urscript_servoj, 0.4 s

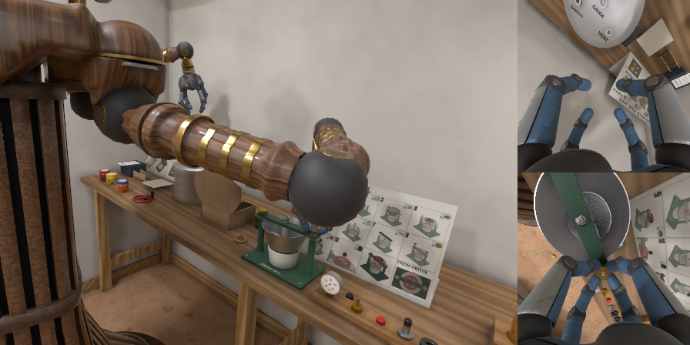R joints 74 82 -88 121 84 -96 98, 559 -388 946, 0 0 -100, 62 -79 0, 21, tips 0 -21 178, 19 0 178, 1 19 178, -21 1 178. L joints 83 101 -66 110 92 -98 40, 607 546 1229, 29 17 -94, -93 -17 -32, 69, tips 0 45 179, 45 0 179, 0 -44 179, -44 0 178. Torso joints 274. Base. Camera -72 -902 1304, 60 76 -25, 80 -60 8
servoj([1.2989, 1.4356, -1.5324, 2.1093, 1.4746, -1.6669, 1.7083]) # right
rq_move(227) # right
set_thumb([0.000, -0.021, 0.178]) # right
set_index([0.019, 0.000, 0.178]) # right
set_middle([0.001, 0.019, 0.178]) # right
set_ring([-0.021, 0.001, 0.178]) # right
servoj([1.4505, 1.7620, -1.1469, 1.9125, 1.5991, -1.7159, 0.6906]) # left
rq_move(164) # left
set_thumb([0.000, 0.045, 0.179]) # left
set_index([0.045, 0.000, 0.179]) # left
set_middle([0.000, -0.044, 0.179]) # left
set_ring([-0.044, 0.000, 0.178]) # left
set_torso([0.274])
set_base([0.000, 0.000, 0.0000])

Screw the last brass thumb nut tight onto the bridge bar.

servoj([1.3037, 1.4201, -1.5199, 2.1131, 1.4684, -1.6843, 2.1572]) # right
rq_move(247) # right
set_thumb([0.000, 0.000, 0.165]) # right
set_index([-0.013, 0.002, 0.156]) # right
set_middle([-0.002, -0.014, 0.154]) # right
set_ring([0.012, -0.003, 0.157]) # right
servoj([1.4510, 1.7617, -1.1470, 1.9135, 1.5989, -1.7157, 0.6911]) # left
rq_move(165) # left
set_thumb([0.000, 0.044, 0.179]) # left
set_index([0.045, 0.000, 0.178]) # left
set_middle([0.000, -0.045, 0.178]) # left
set_ring([-0.044, 0.000, 0.179]) # left
set_base([0.000, 0.000, -0.0001])
